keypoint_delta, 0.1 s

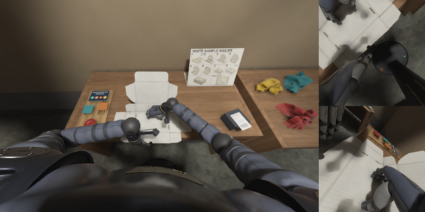R -33 702 344, -1 100 1, -99 -1 15, 75, tips 15 2 124, 21 91 125, 4 92 126, -12 91 121, -28 93 108. L -106 615 74, -5 60 -80, -3 -80 -60, 31, tips 56 -104 75, 27 -146 95, 4 -153 102, -18 -145 97, -39 -121 87. Base. Head 8 57. Camera 719, 0 84 54, 100 0 0

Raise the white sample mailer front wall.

R502512498502498499511503497t499502500i500500500m500498500r500500500l500500500 L500500501500497497500504502t500500500i500499500r500500500l500498497
